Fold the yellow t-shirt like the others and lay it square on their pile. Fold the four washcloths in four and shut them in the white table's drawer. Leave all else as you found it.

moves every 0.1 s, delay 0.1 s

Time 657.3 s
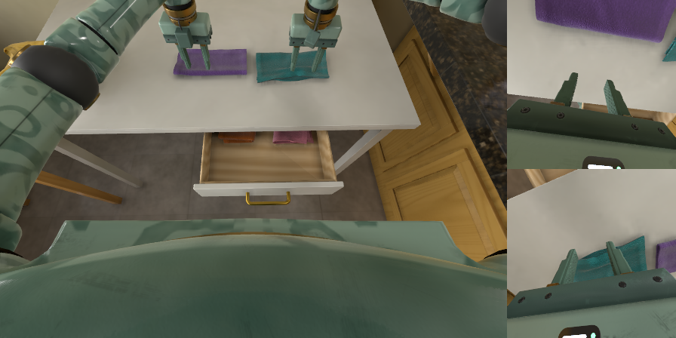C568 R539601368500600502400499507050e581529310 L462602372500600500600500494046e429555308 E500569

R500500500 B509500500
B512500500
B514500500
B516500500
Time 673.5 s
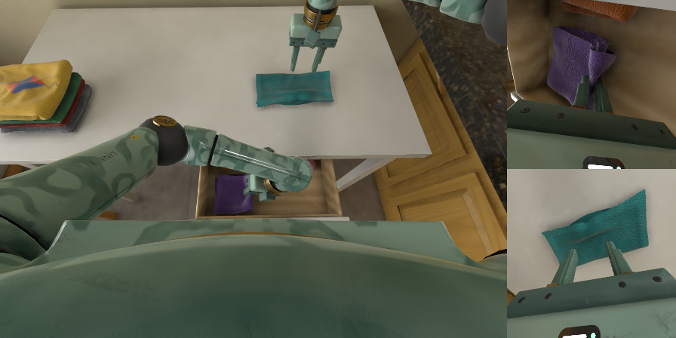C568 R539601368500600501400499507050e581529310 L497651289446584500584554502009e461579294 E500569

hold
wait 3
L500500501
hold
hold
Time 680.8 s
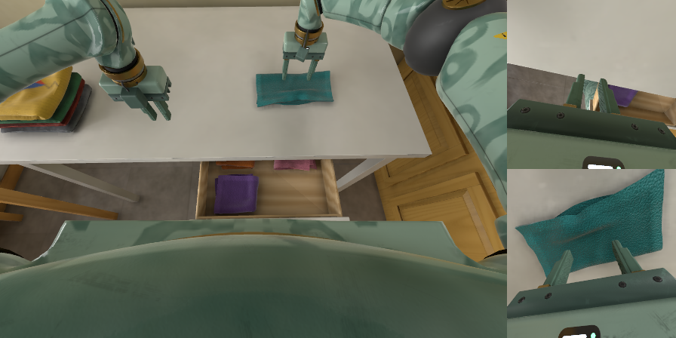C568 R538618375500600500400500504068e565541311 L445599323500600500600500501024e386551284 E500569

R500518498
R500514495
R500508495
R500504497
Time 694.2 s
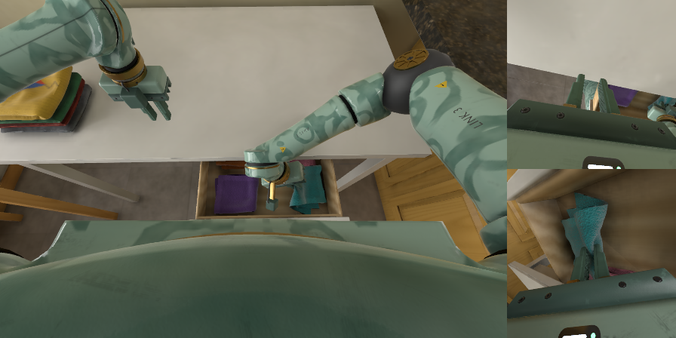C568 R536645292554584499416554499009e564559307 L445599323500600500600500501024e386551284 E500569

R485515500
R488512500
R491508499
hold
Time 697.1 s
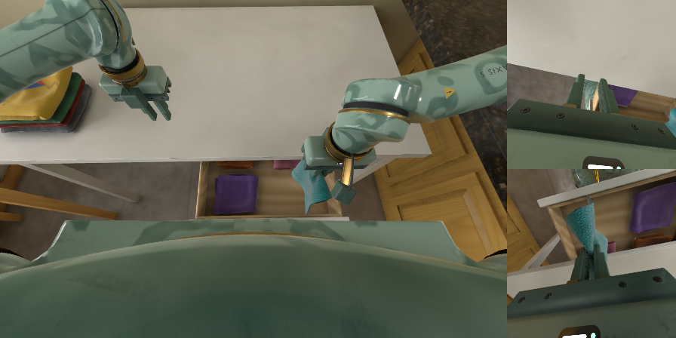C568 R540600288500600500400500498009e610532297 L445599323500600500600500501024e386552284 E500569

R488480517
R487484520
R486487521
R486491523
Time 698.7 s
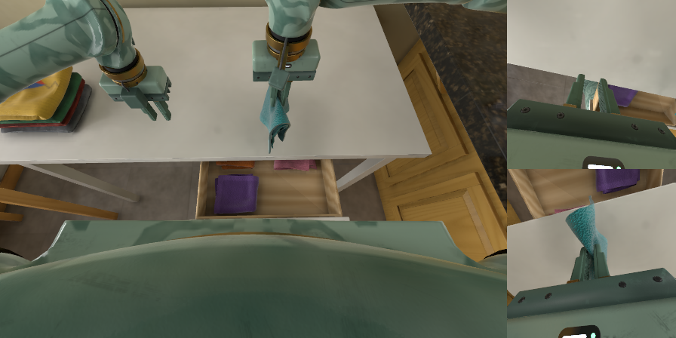C568 R515587328500600499400500498009e583523309 L445599323499600500600501501024e386552284 E500569

R492499513
R496499506
hold
hold
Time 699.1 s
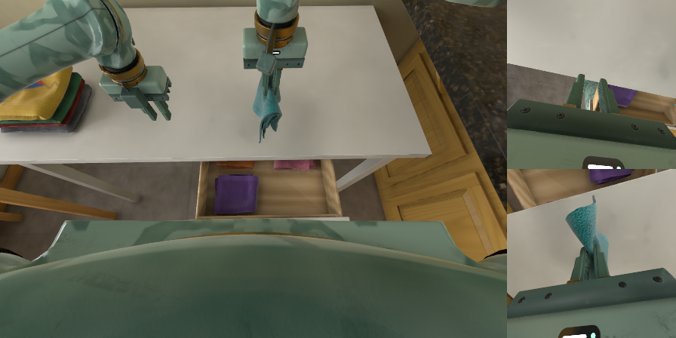C568 R513587332500600500400500498009e581523310 L445599323500600500600500501024e386552284 E500569

hold
hold
hold
hold
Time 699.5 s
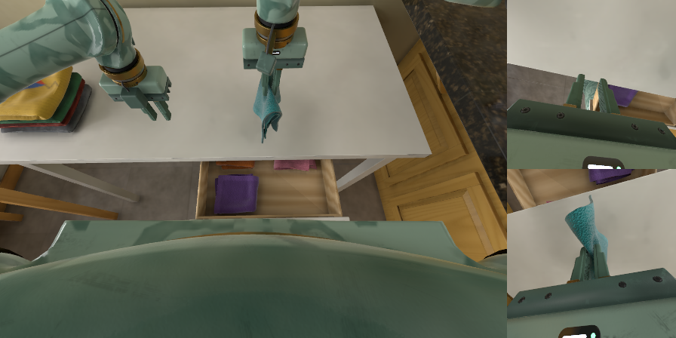C568 R513587332500600500400500498009e581523310 L445599323500600500600500501024e386552284 E500569

hold
hold
hold
hold
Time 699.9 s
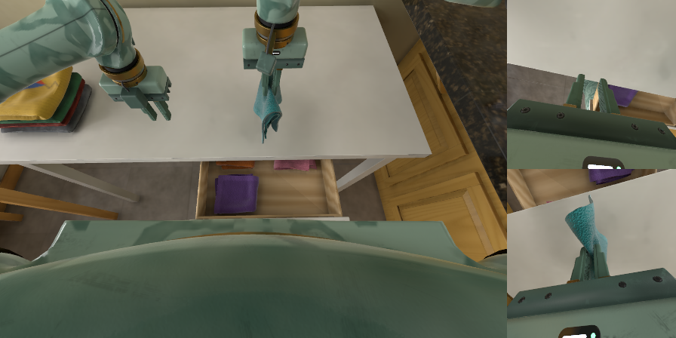C568 R513587332500600500400500498009e581523310 L445599323500600500600500501024e386552284 E500569

hold
hold
hold
hold
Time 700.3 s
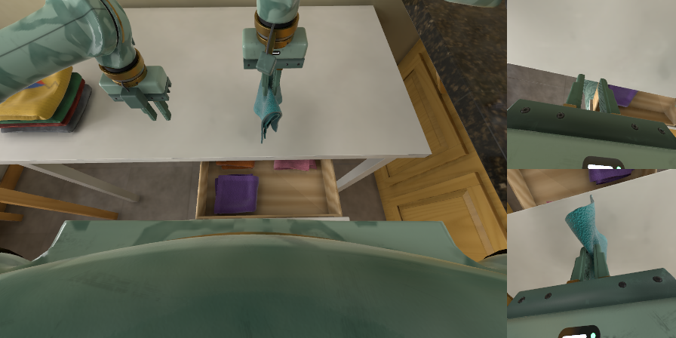C568 R513587332500600500400500498009e581523310 L445599323500600500600500501024e386552284 E500569

hold
hold
R500501502
R500503505
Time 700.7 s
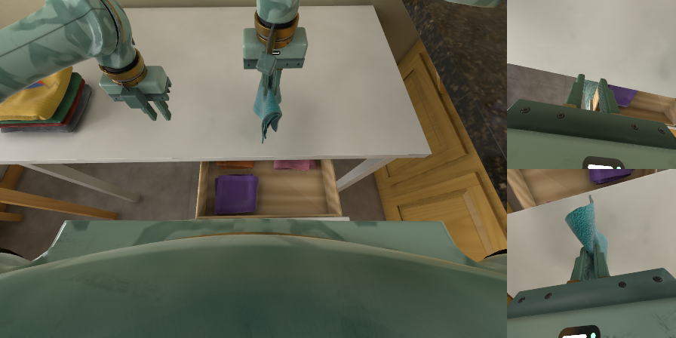C568 R513587333500600500400500498009e581523310 L445599323500600500600500501024e386552284 E500569

R500506507
R501507508
R501508509
R501509509
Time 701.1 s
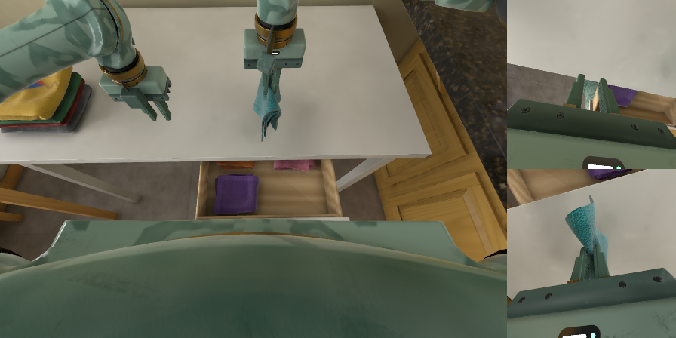C568 R513590336500600500400500499009e579525310 L445599323500600500600500501024e386552284 E500569

R501509508
R501509507501501500500
R502510506
R502510506
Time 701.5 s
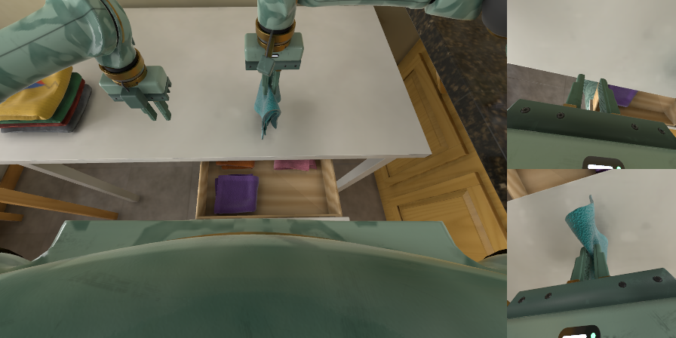C568 R514594340500600500400500499009e578528310 L445599323500600500600500501024e386552284 E500569

R503510505
R505509504
R508508502500500501500
R509508500
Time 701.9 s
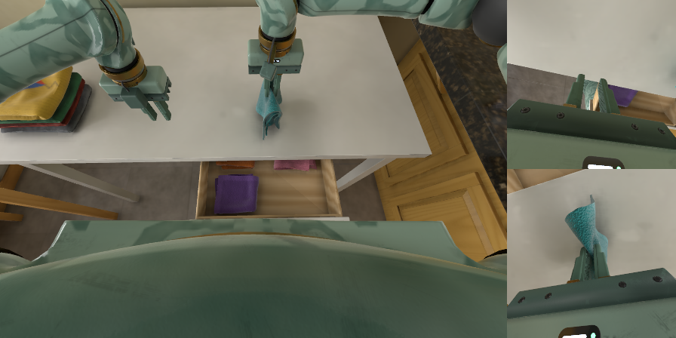C568 R516599342500600500400500499009e580530310 L445599323500600500600500501024e386552284 E500569

R509508499
R508508499
R505510499
R502512500
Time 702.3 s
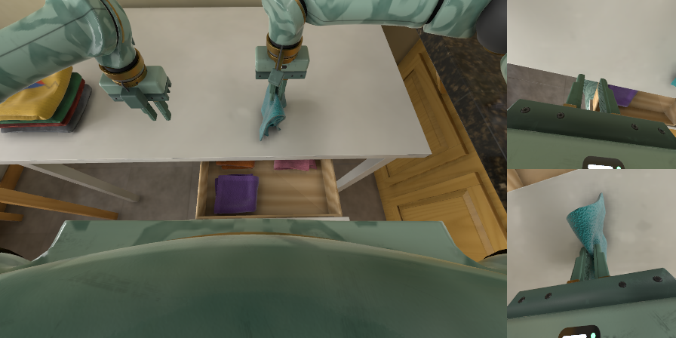C568 R519603342500600500400500499009e582532310 L445599323500600500600500501024e386552284 E500569

R501512500
R500511499e499511500
R499509499
R498506499
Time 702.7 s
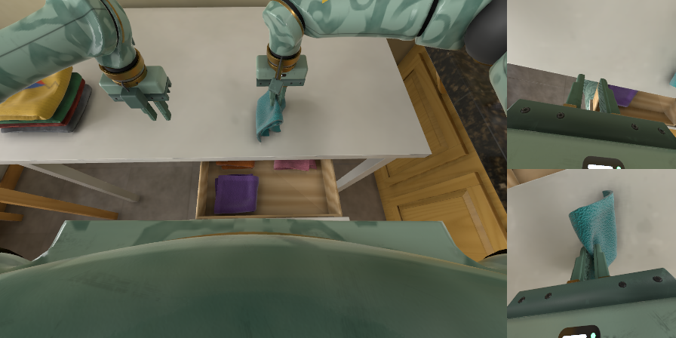C568 R519608342500600500400500499009e582536310 L445599323500600500600500501024e386552284 E500569

R499503500
hold
hold
hold
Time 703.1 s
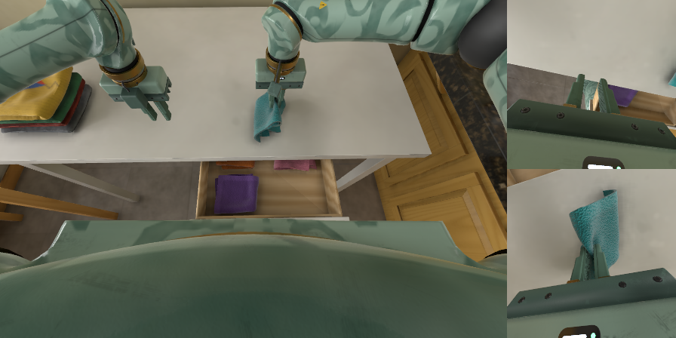C568 R519609342500600500400500499009e581537310 L445599323500600500600500501024e386552284 E500569

hold
hold
hold
R503498500500500501500
R506498500500500503500
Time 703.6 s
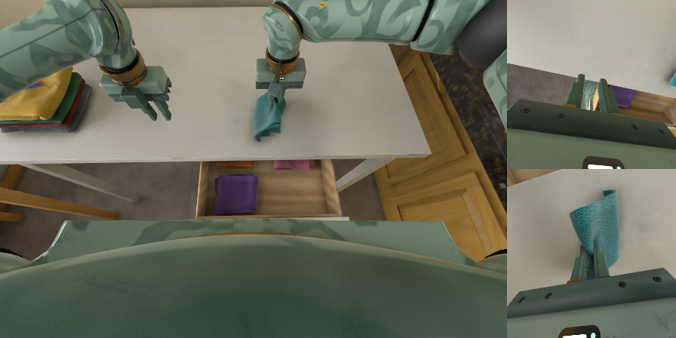C568 R519609342500600500400500499009e582537310 L445599323500600500600500501024e386552284 E500569

R509497499500500504500
R511497499500499505500
R512497499500499506500
R512498499500500506500
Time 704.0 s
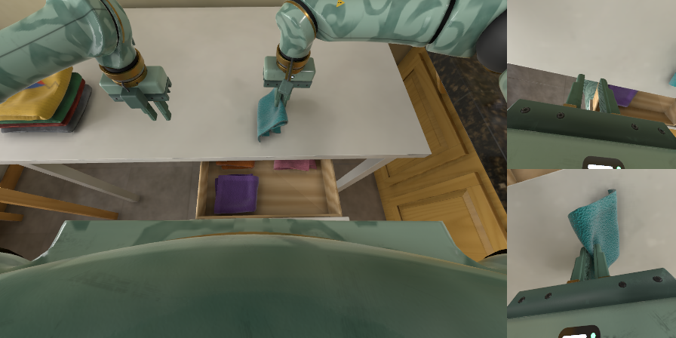C568 R523608342493600500400493498009e590538307 L445599323500600500600500501024e386552284 E500569

R513499499500500506500
R513499499500500506500
R513499500500500506500
R512500500500500506500
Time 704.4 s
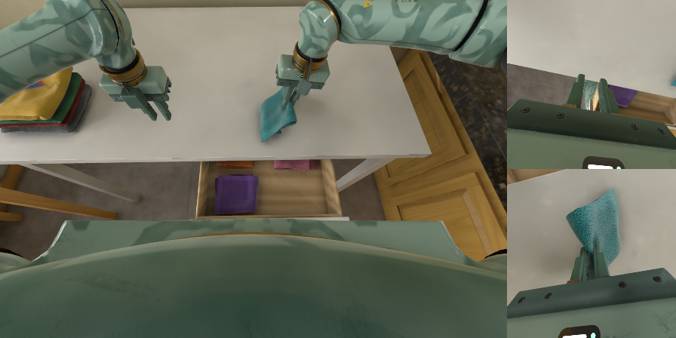C568 R529607342484599501401484498009e598539304 L445599323500600500600500501024e386552284 E500569

R509500499499500505500
R506500499500500503500
hold
R501499500500500501500
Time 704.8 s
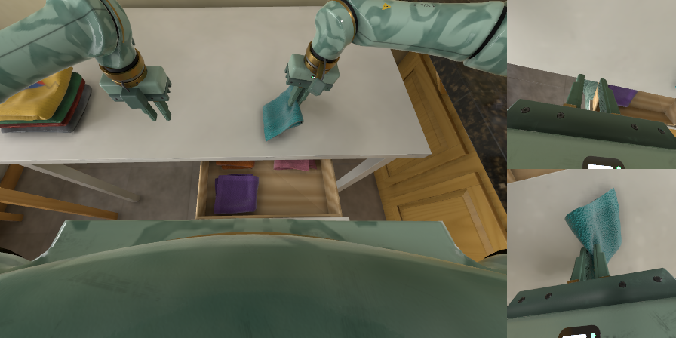C568 R532608342480598500402480498009e602540302 L445599323500600500600500501024e386552284 E500569

R500499500
hold
hold
hold
R498502499500500501500
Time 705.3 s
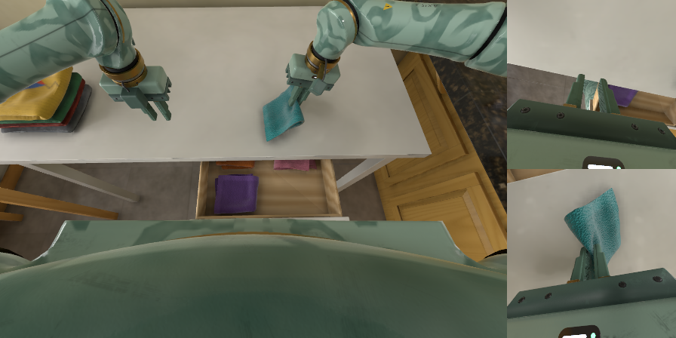C568 R532607342479598500402479498009e602540301 L445599323500600500600500501024e386552284 E500569

R495504499500500503500
R492506499500500505500
R491507500500500506500
R489507500500500506500
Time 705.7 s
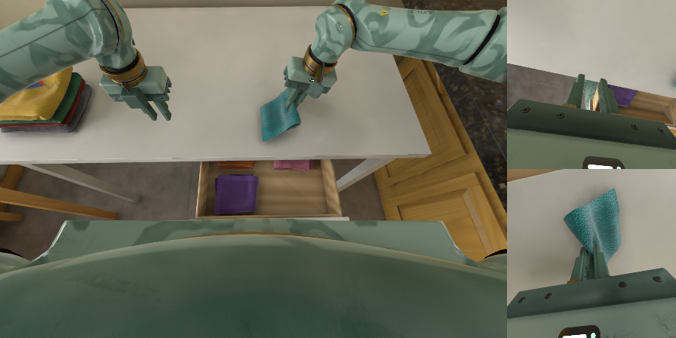C568 R529610342474596500404474498009e602544301 L445599323500600500600500501024e386552284 E500569

R488506500500501506500
R488506499501501505500
R488506499501500504500
R488505499500500504500
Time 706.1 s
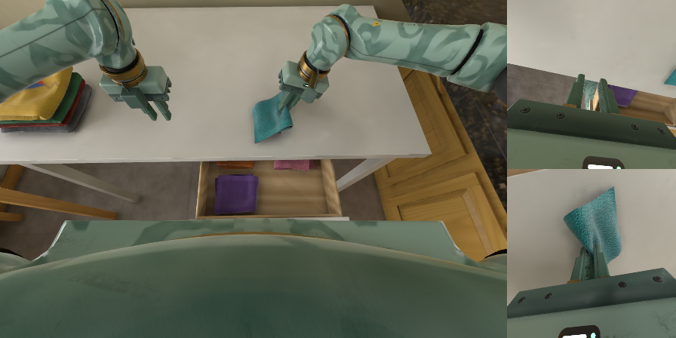C568 R524613342467594501406467499009e601547301 L445599323500600500600500501024e386552284 E500569

R488504500500500504500
R488503500500500503500
R487503499500500502500
R487503499
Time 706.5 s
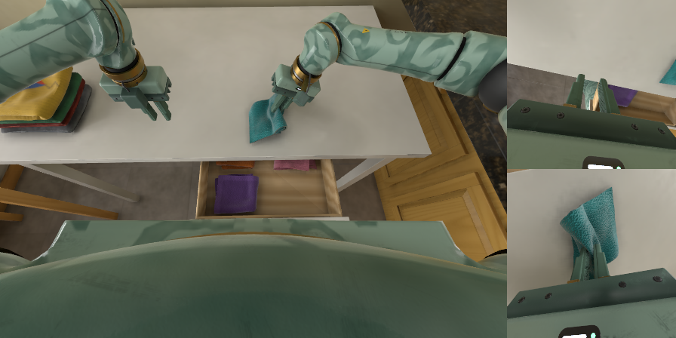C568 R519615342463593500407463499009e598550302 L445599323500600500600500501024e386552284 E500569

R488503500
R488502500500500499500
R488502500500500498500
R488502499
